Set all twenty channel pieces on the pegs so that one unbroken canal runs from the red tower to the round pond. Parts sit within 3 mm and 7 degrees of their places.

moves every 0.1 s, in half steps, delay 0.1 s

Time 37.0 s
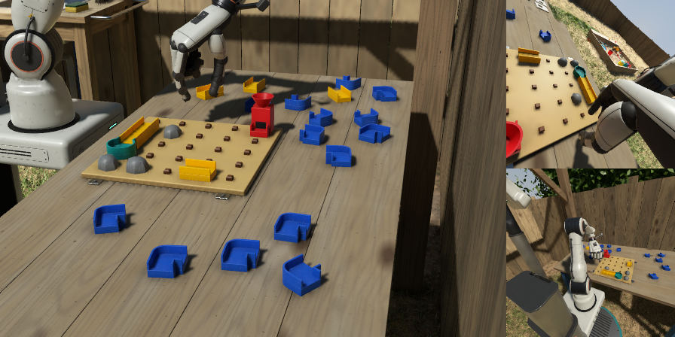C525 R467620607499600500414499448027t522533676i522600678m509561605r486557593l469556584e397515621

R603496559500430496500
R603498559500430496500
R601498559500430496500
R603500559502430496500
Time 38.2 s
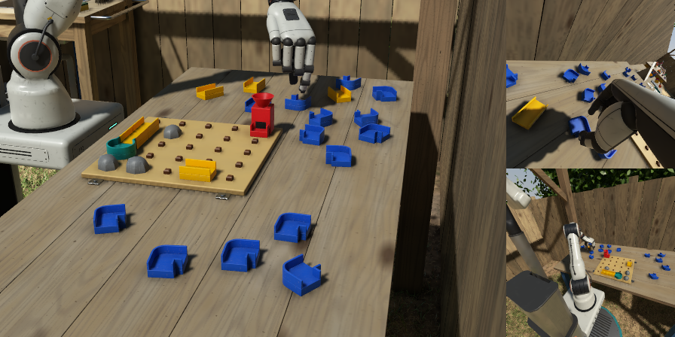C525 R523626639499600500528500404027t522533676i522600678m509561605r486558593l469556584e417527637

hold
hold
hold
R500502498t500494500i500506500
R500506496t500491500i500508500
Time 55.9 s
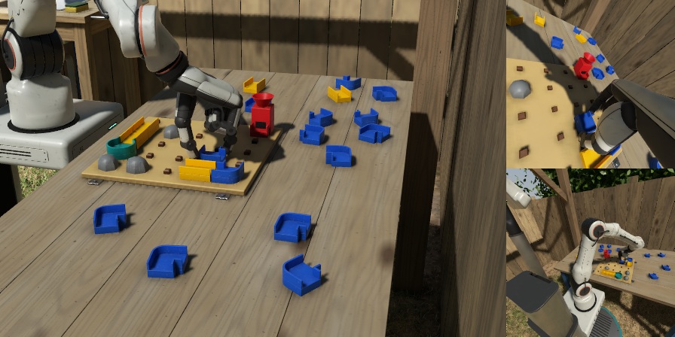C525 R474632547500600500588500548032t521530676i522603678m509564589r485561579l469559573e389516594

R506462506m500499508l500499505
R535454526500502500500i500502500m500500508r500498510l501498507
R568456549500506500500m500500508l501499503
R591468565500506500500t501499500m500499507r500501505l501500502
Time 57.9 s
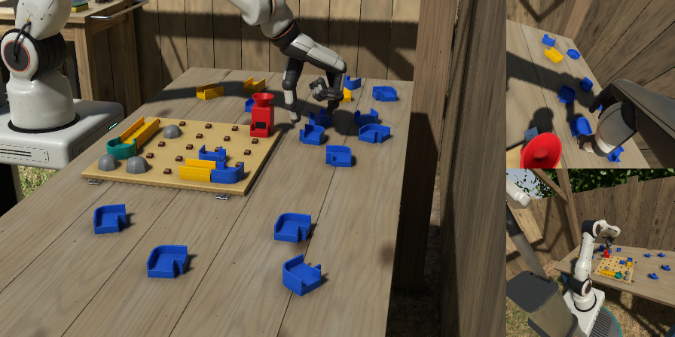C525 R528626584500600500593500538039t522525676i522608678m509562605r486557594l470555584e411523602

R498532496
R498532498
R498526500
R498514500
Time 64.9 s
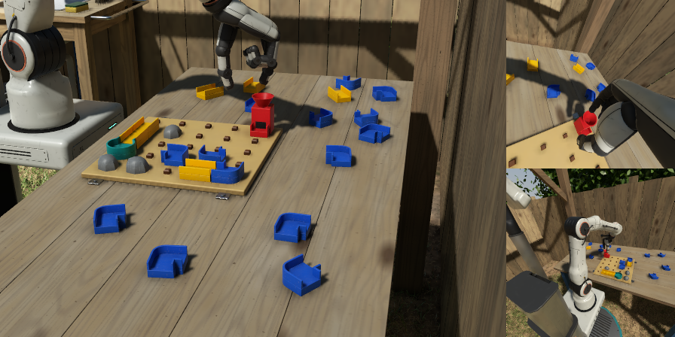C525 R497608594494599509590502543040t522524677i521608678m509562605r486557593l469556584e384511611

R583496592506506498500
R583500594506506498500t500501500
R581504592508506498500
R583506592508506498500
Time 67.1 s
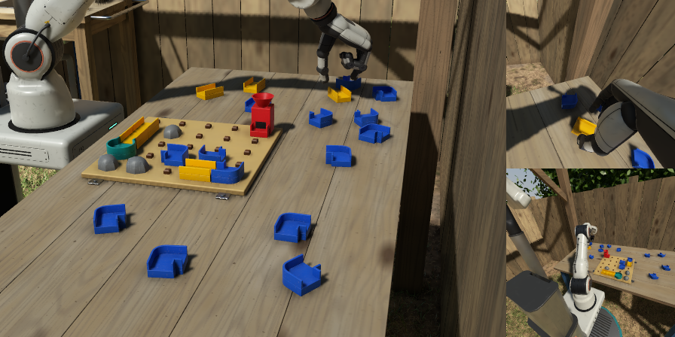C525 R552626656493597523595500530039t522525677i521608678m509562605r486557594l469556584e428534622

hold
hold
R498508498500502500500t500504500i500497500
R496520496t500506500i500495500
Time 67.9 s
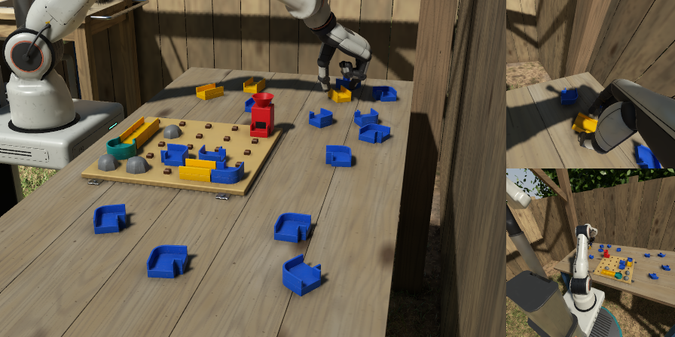C525 R552633655493597523596500529031t522531677i522604678m509562605r486557593l469556584e429535622

R498504498t500498500m500500501r500500501
hold
Ri499500500
hold
hold
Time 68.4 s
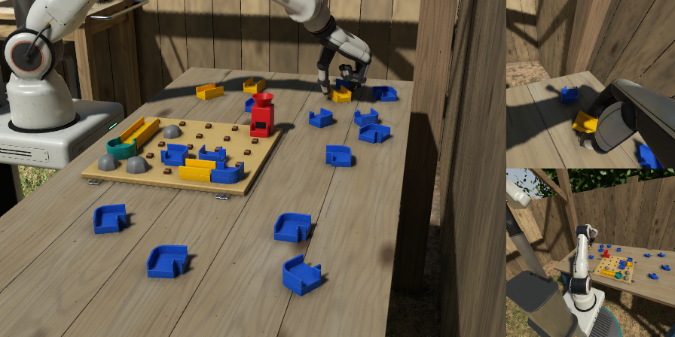C525 R552634655493597523596500529031t522530677i521603678m509562605r486557594l470556584e430535622

hold
R498498500
R498496502
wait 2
R496498498
hold
R498498498t500505500i500495500
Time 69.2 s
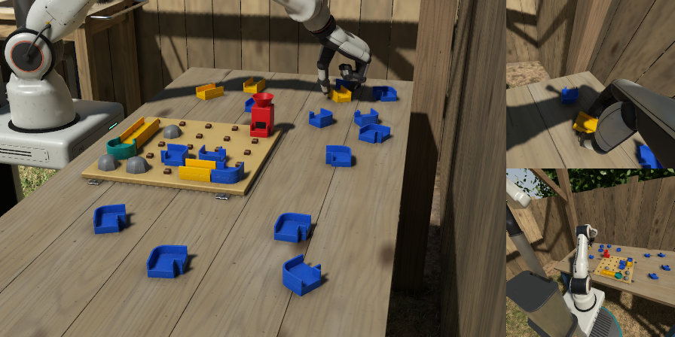C525 R552634655493597523596500529031t522530677i521603678m509562605r486557594l470556584e429535622

hold
R498500500t500505500i500495500
R498502500t500504500i500495500
Rt500504500i500495500
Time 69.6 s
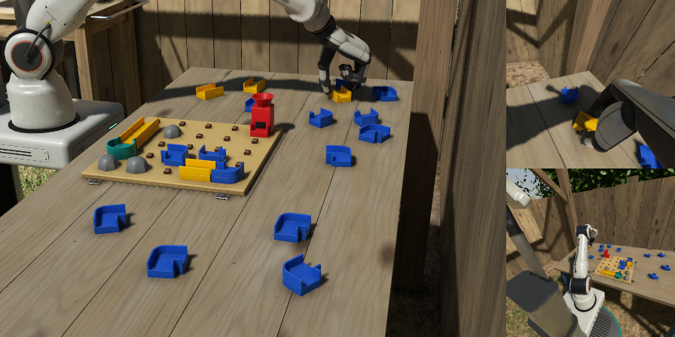C525 R552634655493597523596500529024t522535677i522599678m509562605r486557594l470556584e430535622

R498500498t500504500i500495500
R496490498t500502499i500497499
R496472498t500506498i501493498m500500497r500500497l500500498
R492442492502504500500t500511497i501488497m500499495r500500496l501500496
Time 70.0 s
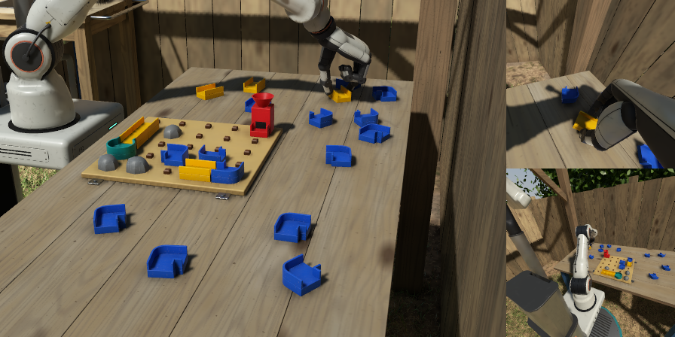C525 R552634655493597523596500529020t522537677i522596678m509562605r486557594l470556584e430535622

R483410477502508500500t500512497m500500495r500500496
R468402454500512500500m500500495r500500496l501501496
R451414431498516500500t501512498m500500496r500500496l501501497
R440434413500516500500i501488497m500500496r500501496l500501497
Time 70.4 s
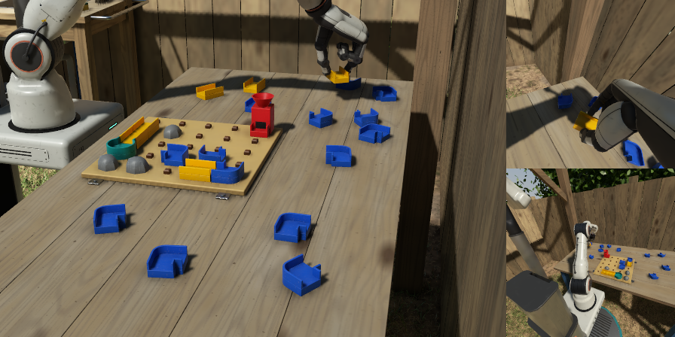C525 R549618650495597524597500523018t521539676i521595678m509562599r486557589l470556580e421528620

R435450403500516502500m500500496r500501496l500501497
R429462398500518502500m500500496r500501496l500501497
R429470398500516502500m500500496r500501496l500501497
R429478396498516502500
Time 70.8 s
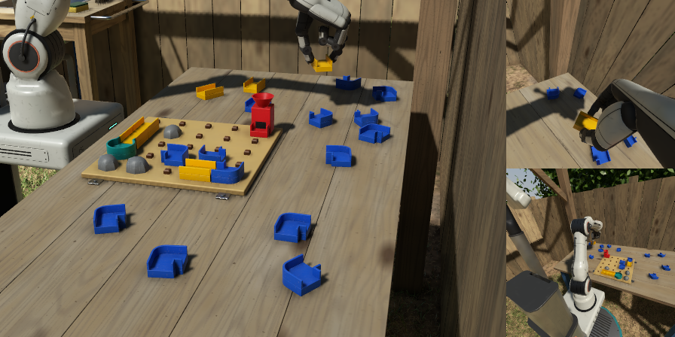C525 R535606630499597525600499509018t521538676i521595678m509562594r486558583l470558575e404518616

R427484394498516504500m500501497r499502498l500501498
R427490394500516504500
R427494394500518502500m500502498r499502499
R427500394498518502500
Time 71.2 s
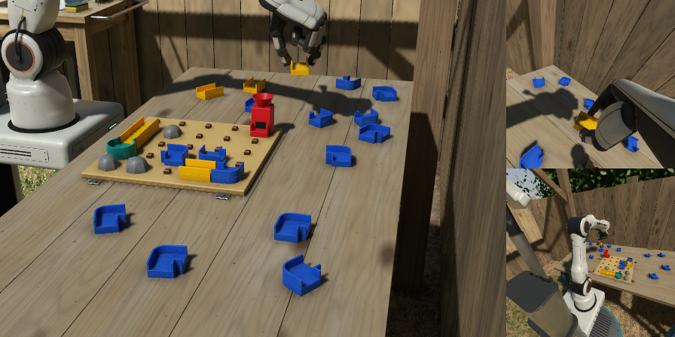C525 R518603605503597525600499495019t521538676i521595678m509563589r486560580l469559573e386512613

R427504394498516504500
R427512394498516504500
R427520396498518502500
R440542415498514502500
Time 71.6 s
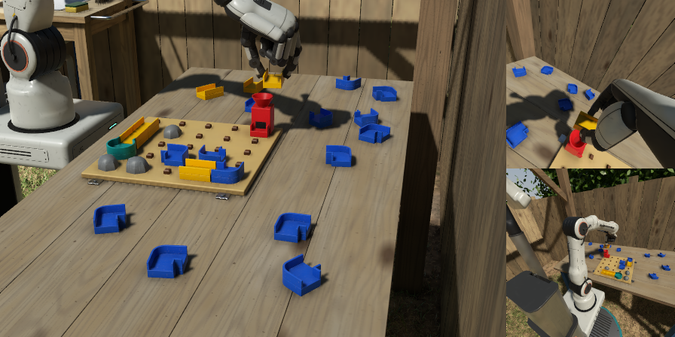C525 R503604582506597524598499481020t521539676i521595678m509564589r485560580l469559572e378510613

R461576444498510504500
R483586473
R493570490
R496538498498500500500
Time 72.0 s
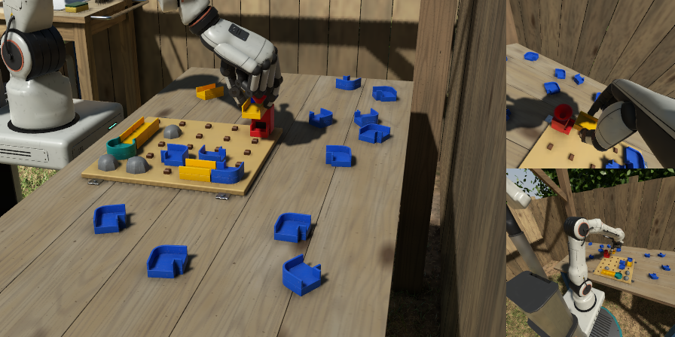C525 R496619572506597524597500475020t521539676i521595678m509564589r485560580l469559572e381511610

R498516500
hold
hold
hold
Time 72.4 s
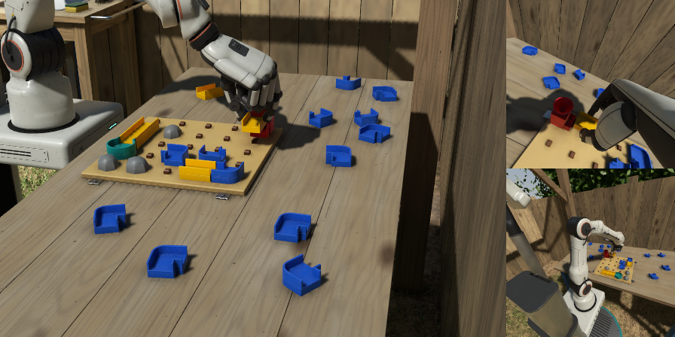C525 R496622571506597523597500475020t521539676i521595678m509564589r485560580l469559572e382511609

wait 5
R500500502
hold
hold
hold
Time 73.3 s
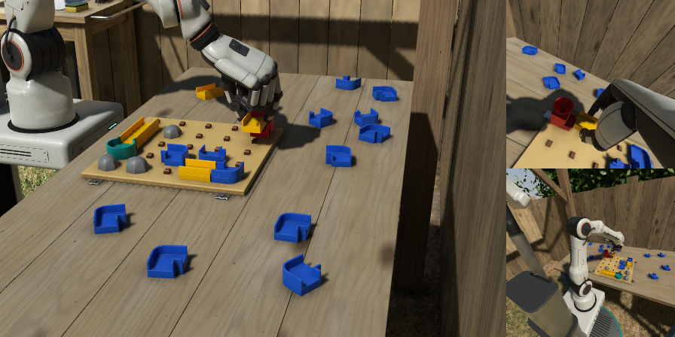C525 R496622572506597523597500475020t521539676i521595678m509564589r485560580l469559572e382511609

R498498500
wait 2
R498506500
R498514502
R498522502
R498526502
R498526502
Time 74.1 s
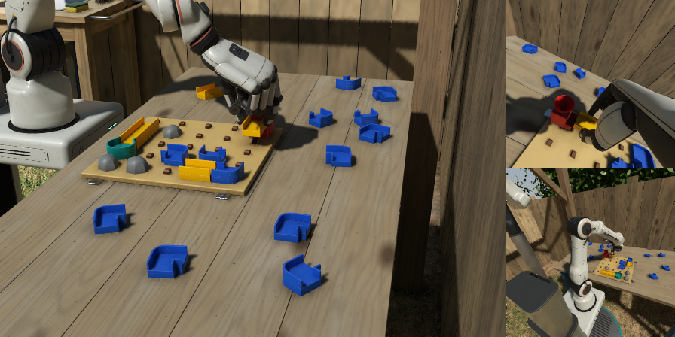C525 R496626572506597523597500475020t521539676i521595678m509564589r485560580l469559572e384512608

R500522502
R500516502
R498514500
R498506500
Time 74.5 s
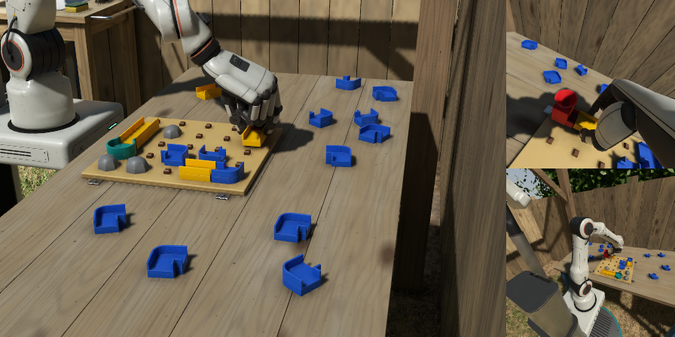C525 R496631572506597523597500475020t521539676i521595678m509564589r485560580l469559572e386512607

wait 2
R498500500t500509498i501491498r500501499
R498502500t500503499i501497499r500500499
R498500500t500499500i500501500r500499500
Rt500499500i500501500r500500501
R498498500t500498500i500501500
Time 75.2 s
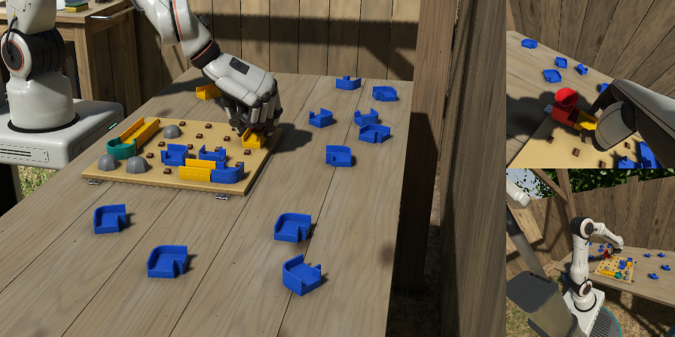C525 R496632572506597523597500475022t522537676i521596678m509564589r486560580l469559572e386512607

R500494500t500497500i500502500
R500476500t500494500i500505500m500499503r500499502l500499502
R508460498m500499508
R547458486496498502500t500497500m500499508r500498509l501497507
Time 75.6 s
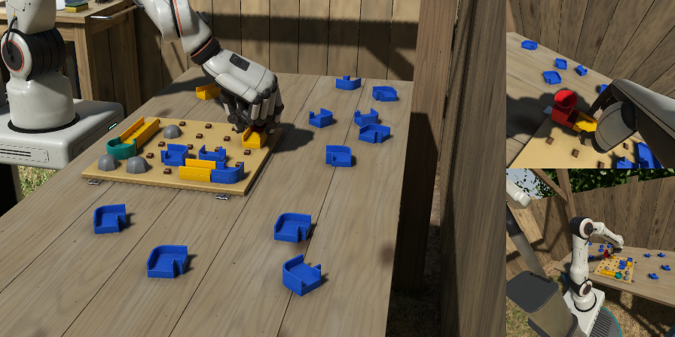C525 R496628572506597523597500475028t521533676i521600678m509563591r486560582l469559574e385512607

R591466477490494503500m500500509r500498508l501498505
R616476498488492503500m500499508r500500505
R621480532488494501500m500498505r500500503l500500502
R611484566486494499500m499500503r500500503l500500502
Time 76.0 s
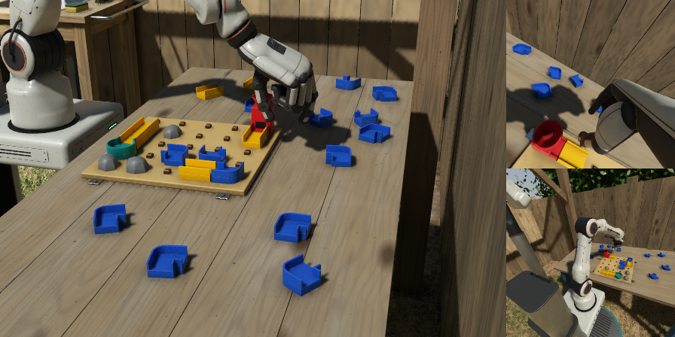C525 R519622572502599516598502480030t521531676i521602678m509561603r486558590l469556580e399517604

R600488589486494499500m499501502r500500503l501500502
R581494608486494497500m500501502r500499502l501500502
R558500621486494497500i500499500l501500502
R522506625488492497500l500500502
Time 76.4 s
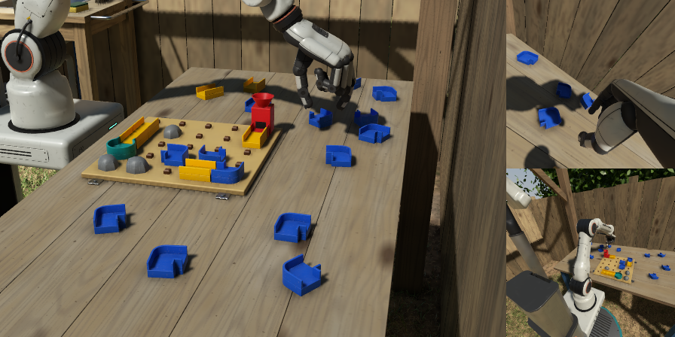C525 R536621589500600507599501484030t521531676i521603678m509562605r486557593l470556582e407520608

R494512620490492499500
R482520579494496500500l500499502
R486526535498498498500
R494518510
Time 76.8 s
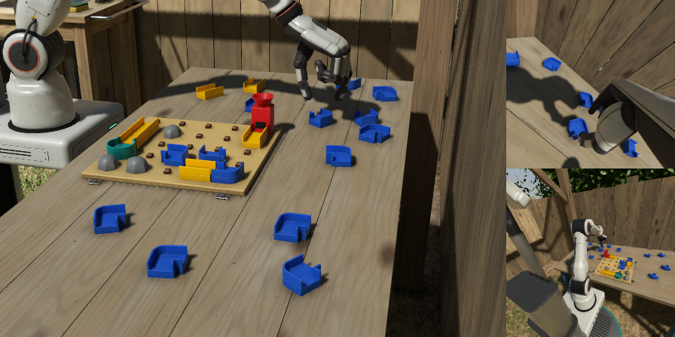C525 R536625610500600500599500488030t521531676i521602678m509562605r486557594l469555585e408519616

R496504502
R496498500500500500500
hold
R498498498
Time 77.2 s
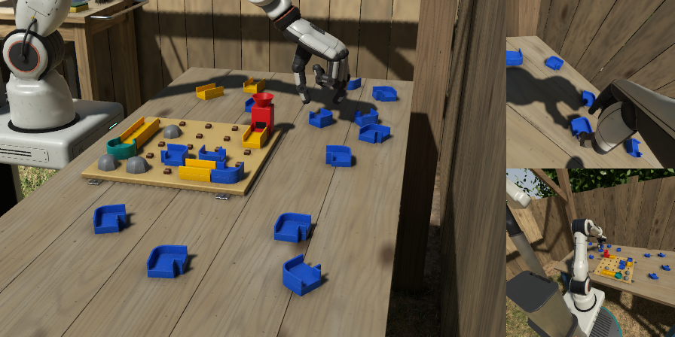C525 R536626610500600500599500488030t521531676i521602678m509562605r486557594l469555585e408519616

hold
hold
hold
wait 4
R496510496t500494500i500506500
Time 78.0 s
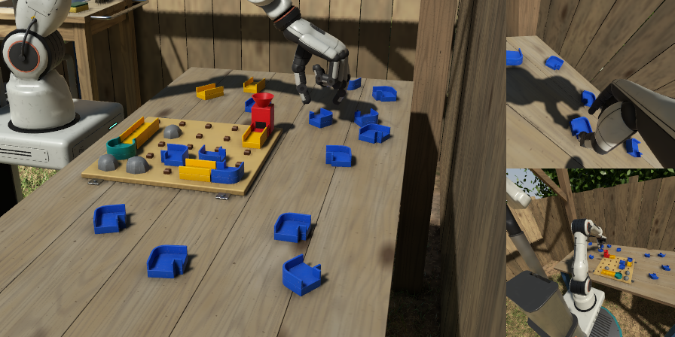C525 R536626610500600500599500488030t521531676i521602678m509562605r486557594l469555585e408519616

R496522496500502500500t500493500
R498530496i500505500
R498530498t500498500
R496524498
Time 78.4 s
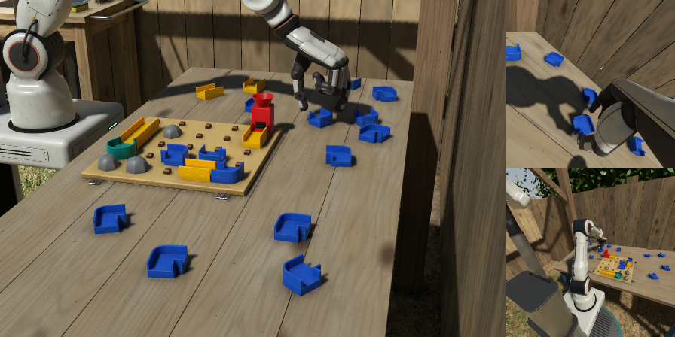C525 R535631610500600500599500487039t521524676i521608678m509562605r486557594l469555585e409520616

R498514500
R498504500
R498500500
hold
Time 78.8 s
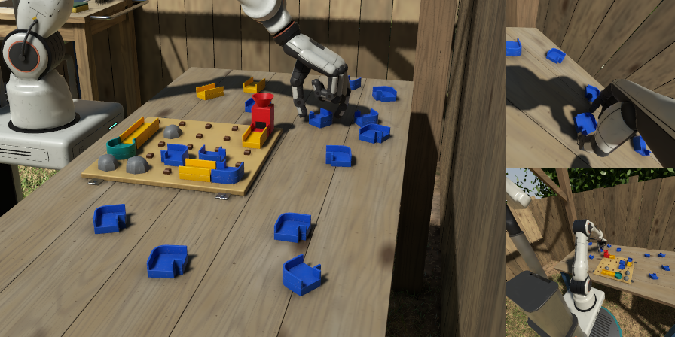C525 R535635610500600500599500487040t521524676i521608678m509562605r486557594l469555585e411521616

hold
Rt500506500i500495500
R498500498
Rt500505500i500495500
R498502500t500504500i500495500
Rt500504500i500495500
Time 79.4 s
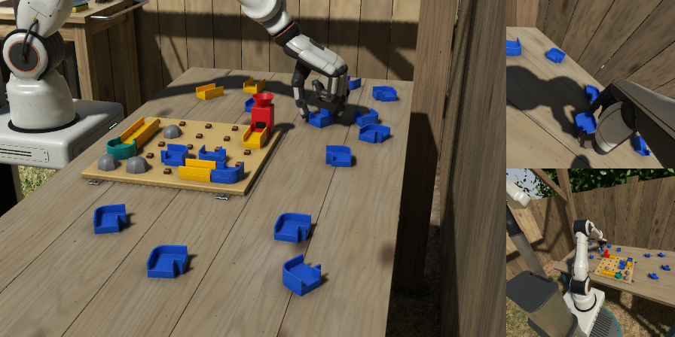C525 R535635609500600500599500487032t521530677i522604678m509562605r486557594l469555585e411521616

R498498500t500499500i500499500
R498482498t500504499i500496499m500500499l501500499
R496462498500502500500t501509498i501491498m500500495r500500496l501501496
R488428493500512500500t501513498i501488498
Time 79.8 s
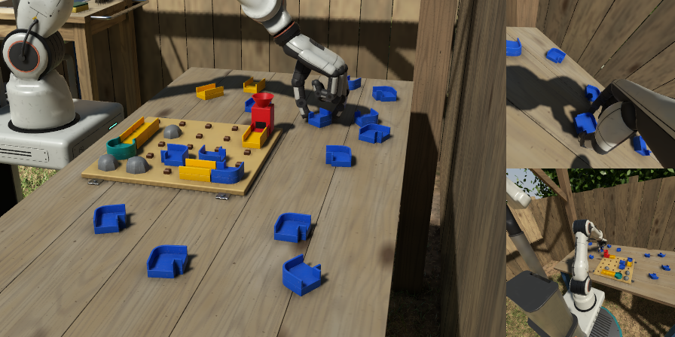C525 R535633609500600500599500487029t521531676i522601678m509562604r486557593l470555584e409520616

R475406489500522500500m500500495r500500496l501501496
R453402476500530500500t501512498i501488498m500500496r500500496l501501496
R432414461500538500500m500500496r500500496
R414434450500540502500m500500496r500501496l500501497
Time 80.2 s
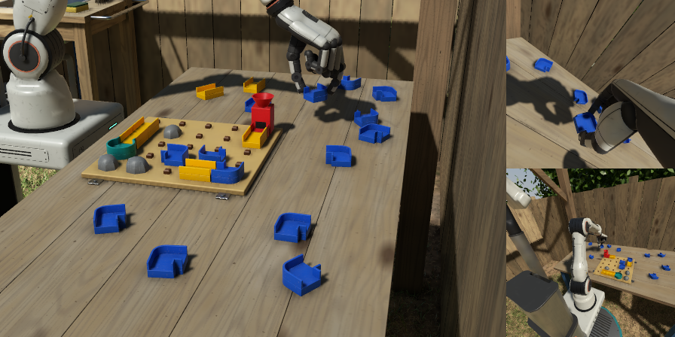C525 R530617607501600500596499473028t521532676i521601678m509562598r486557588l470557579e400516617

R407452447500540502500m500500496r500501496l500501497
R401468443500540502500m500500496r500501496l500501497
R397478441500540504500m500500496r499501497l500501497
R395488441500542504500
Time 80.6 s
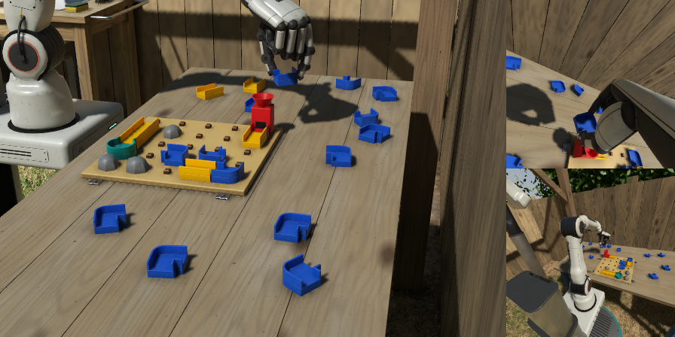C525 R508605594502600501581499442028t521532676i521600678m509562592r486558582l470558575e376510618

R397498443498542504500m500502498r499502498l500501498
R399512441498540504500
R405530443498538504500
R436562463500528506500m500500499r500502499
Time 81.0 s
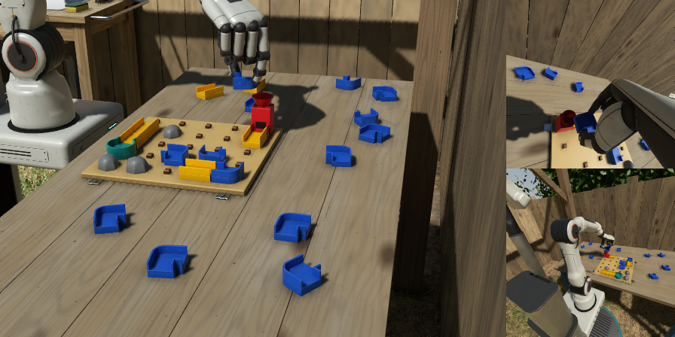C525 R486605582502600501560499420029t521532676i521600678m509564590r486559580l469559572e362509620

R467586482500516506500
R486578493498506504500
R494552498
R498524500
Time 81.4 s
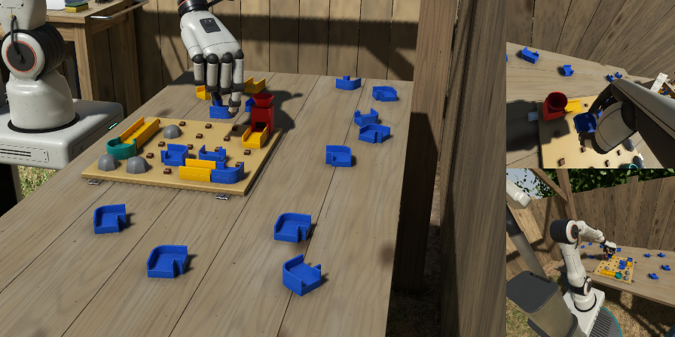C525 R479621578500600501551500414029t521532676i521600678m509564589r486561579l469559572e367509619

hold
hold
hold
hold
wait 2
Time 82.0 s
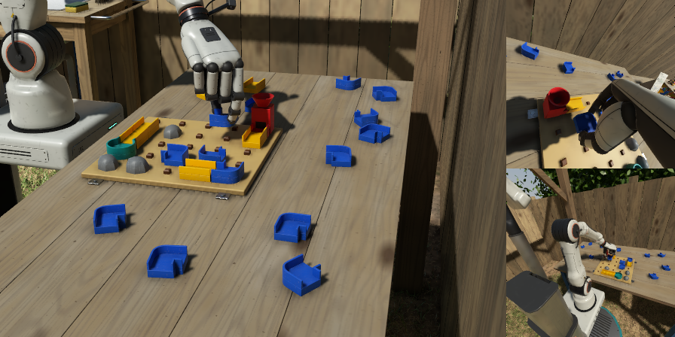C525 R479623578500600500551500414029t521532676i521600678m509564589r486561579l469559572e368509619

R500508498500502500500
R502516498
R500524498
R500528498
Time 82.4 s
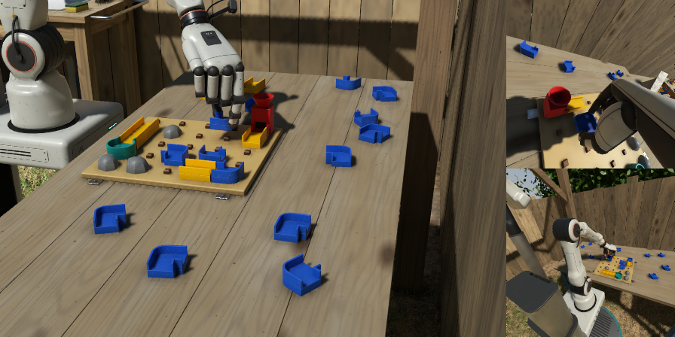C525 R479625578500600500550500414029t521532676i521600678m509564589r486561579l469559572e369509619

R498528500
R498522500
R498518500
R498514500
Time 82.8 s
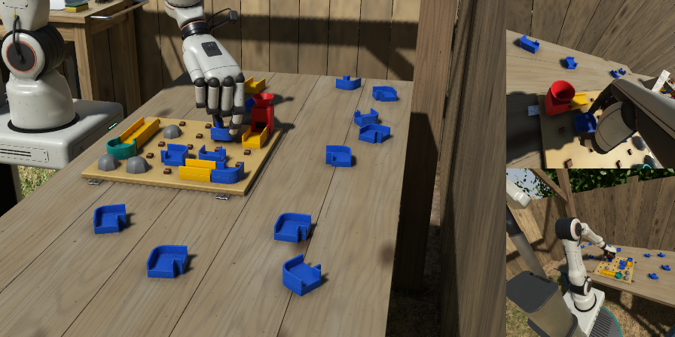C525 R479631578500600500550500414029t521532676i521600678m509564589r486561579l469559572e373510618

hold
R500500500
Rt500512498
hold
Rt500509498i501491498
